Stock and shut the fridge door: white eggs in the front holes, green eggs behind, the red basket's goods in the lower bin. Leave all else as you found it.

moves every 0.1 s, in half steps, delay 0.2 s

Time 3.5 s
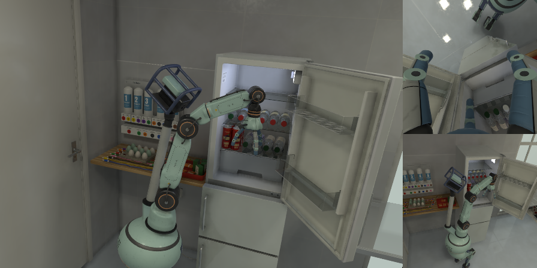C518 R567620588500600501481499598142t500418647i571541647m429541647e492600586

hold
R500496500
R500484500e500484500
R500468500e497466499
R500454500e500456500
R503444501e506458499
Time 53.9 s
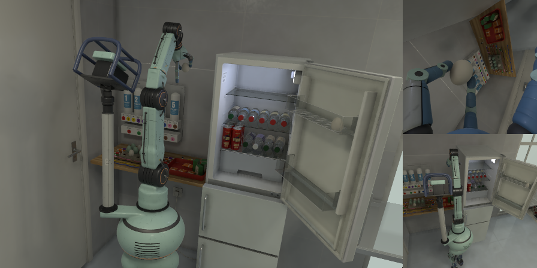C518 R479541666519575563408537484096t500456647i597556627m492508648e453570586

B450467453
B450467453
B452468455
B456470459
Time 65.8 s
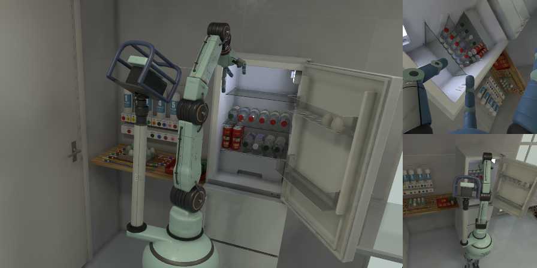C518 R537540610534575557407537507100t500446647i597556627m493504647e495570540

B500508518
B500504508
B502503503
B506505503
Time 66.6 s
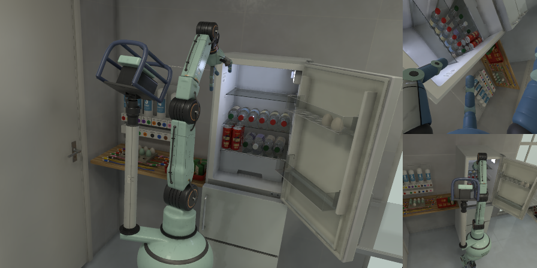C518 R523539616528575561407537497100t500446647i597556627m493504647e487570543

B527528517
B530531520
B532534521
B534536522
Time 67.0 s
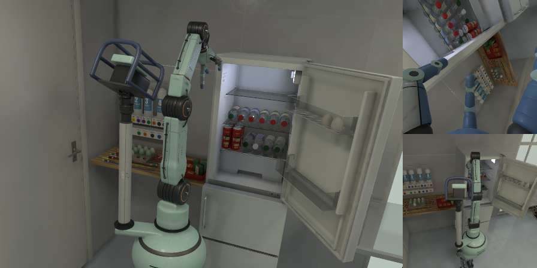C518 R510539629525575562407537493100t500446647i597556627m493504647e478570554

B535537523
B536538524
B537538524
B537539524
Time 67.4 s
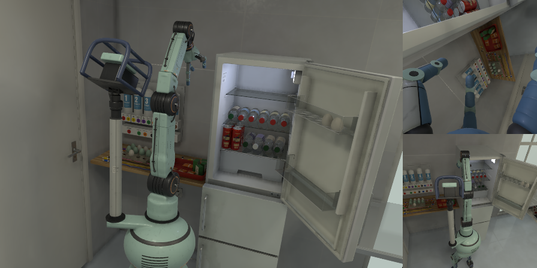C518 R490540647521575563408537487100t500446647i597556627m493504647e464570569

B536538523
B534536522
B531533521
B529530519
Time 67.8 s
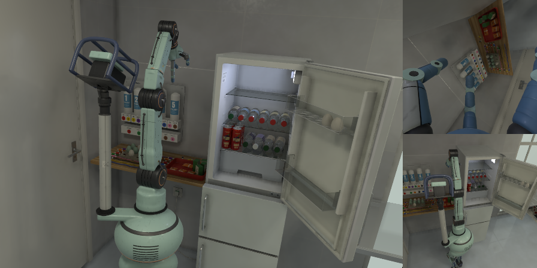C518 R467540664516575564409537480100t500446647i597556627m493504647e447570585

B526527517
B522523514
B518519512
B514515509
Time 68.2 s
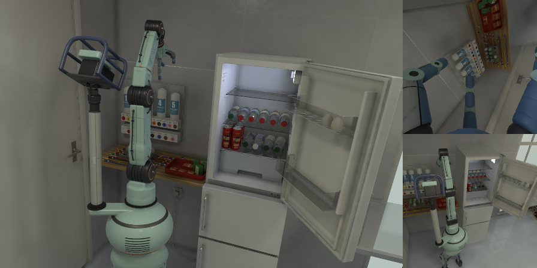C518 R448540677513575565411537475100t500446647i597556627m493504647e433570597

B510510507
B506505504
hold
hold
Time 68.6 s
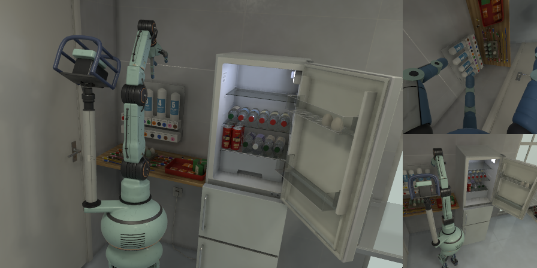C518 R438540683511575566411537472100t500446647i597556627m493504647e425570602

hold
hold
hold
hold
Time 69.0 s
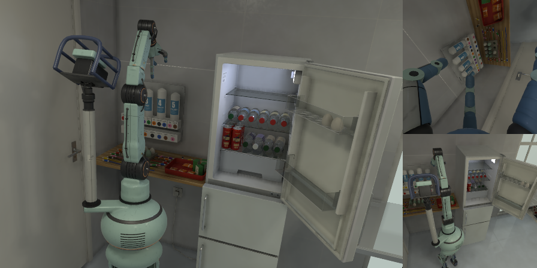C518 R439540683511575566411537472100t500446647i597556627m493504647e425570603

hold
hold
hold
hold
R491524513498500501500
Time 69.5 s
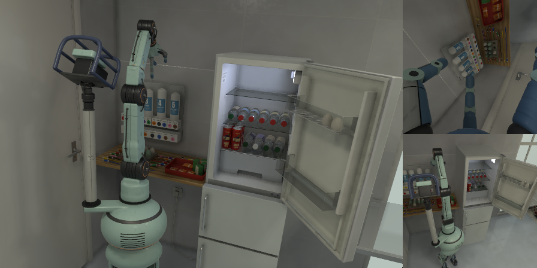C518 R438540683511575566411537472100t500446647i597556627m493504647e425570603

R481548528496500501500
R474566539496498499500
R470576546494498500500
R466582549494498500500
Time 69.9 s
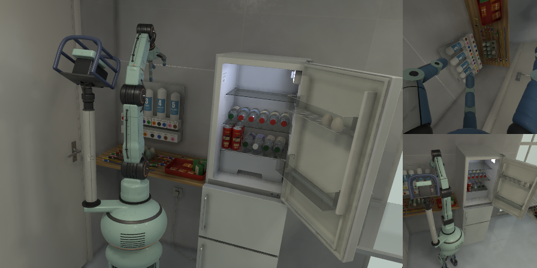C518 R435549688510576564412536471100t500446647i597556627m493504647e425570596

R465586552494498500500
R467584551494498502500
R466584549494498502500
R466584549494498500500
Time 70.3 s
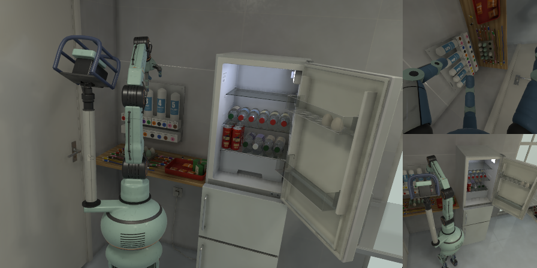C518 R428565698510579560412535468100t500446647i597556627m493504647e427570593

R467586551492498500500
R467586551492498502500
R465586552494498502500
R465586552494498502500
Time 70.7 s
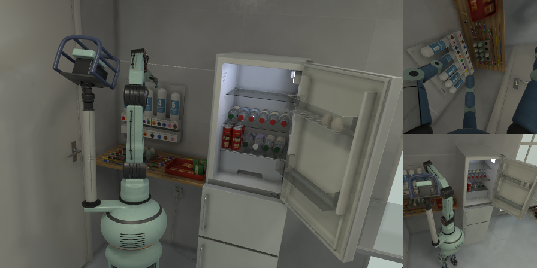C518 R421583709509582556412533465100t500446647i597556627m493504647e428570596

R467586551494498500500
R467586551494498500500
R467586551494498502500
R467584551494498502500
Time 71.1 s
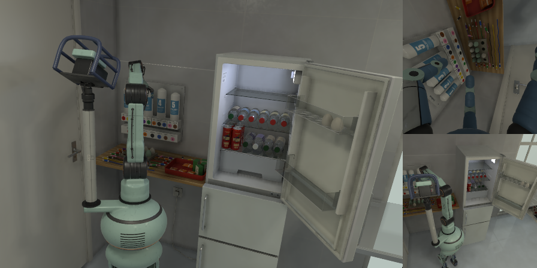C518 R414602720508585552413531463100t500446647i597556627m493504647e427570604

R466584549494498500500
R467586551494498500500
R467586551492498502500
R467586551492498502500
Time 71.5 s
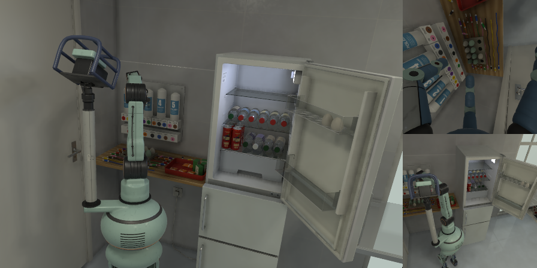C518 R406621730507587548413529460100t500446647i597556627m493504647e424571615

R466586549494498502500
R465586552494498502500
R467584551494498500500
R466586549494498500500
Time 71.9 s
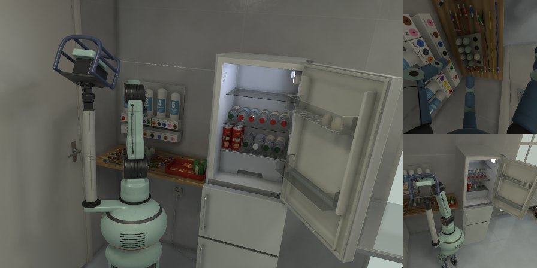C518 R398642743506590542413525457100t500446647i597556627m493504647e419576634

R467586551496498501500
R467586551494498502500
R467586551494498502500
R467586551494498502500
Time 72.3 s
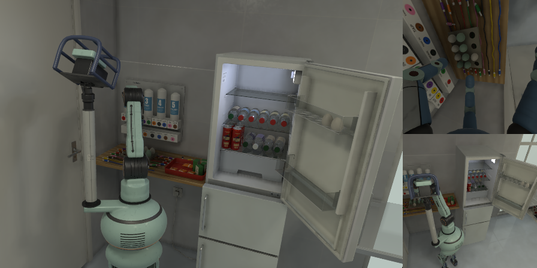C518 R391661754505592538414523455100t500446647i597556627m493504647e413585649

R466586549494498502500
R465588550494498500500
R466586549496498499500
R468584549496498501500
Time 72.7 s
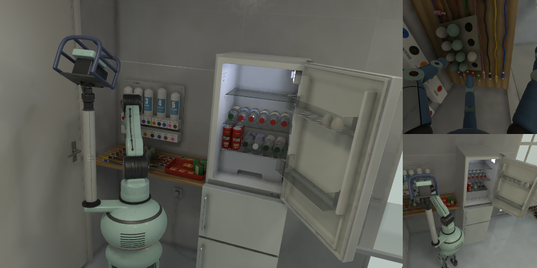C518 R384677763504594533414521453100t500446647i597556627m493504647e409594661

R472576546496498501500
R476562538496498501500
R483544526
R491522513498500501500
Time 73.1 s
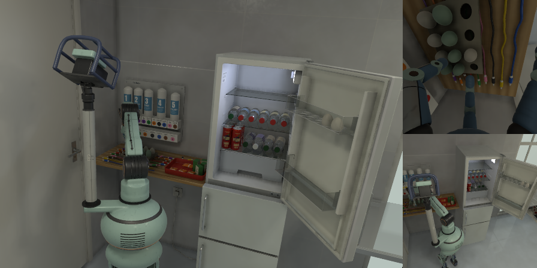C518 R378694773504596529415519451100t500446647i597556627m493504647e403611674

R497508503
hold
hold
R500520500
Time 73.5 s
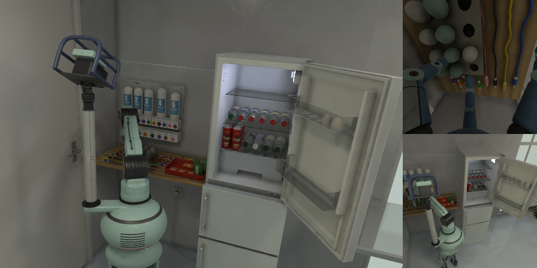C518 R376699776504596528415518451100t500446647i597556627m493504647e401618679

R500542500502500501500
R500552500
R500550500
R500548500
